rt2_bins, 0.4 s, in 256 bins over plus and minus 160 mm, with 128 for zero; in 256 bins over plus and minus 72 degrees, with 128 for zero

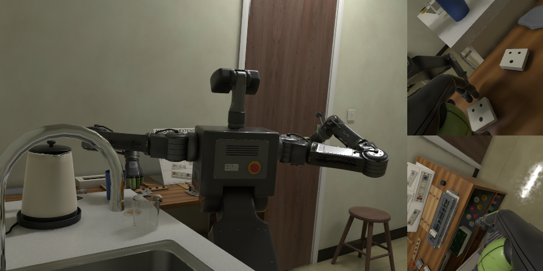R 238 -332 243, 14 95 -29, 50 -32 -80, 96, tips 15 -12 123, 21 106 124, 4 106 125, -13 107 122, -28 104 102. L 309 365 31, 0 1 -100, 100 9 0, 57, tips 15 -11 124, 23 -83 125, 6 -83 125, -10 -40 66, -21 -39 59. Base. Camera -1381 457 534, 96 -23 -14, -22 -97 6

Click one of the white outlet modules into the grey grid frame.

0 128 128 128 128 128 128 0 128 128 128 128 128 128 128 128 128 128 128 128 128 128 128 128 129 125 128 128 128 117 128 124 128 128 132 128 128 132 128 128 128 128 128 128 128 128 128 128
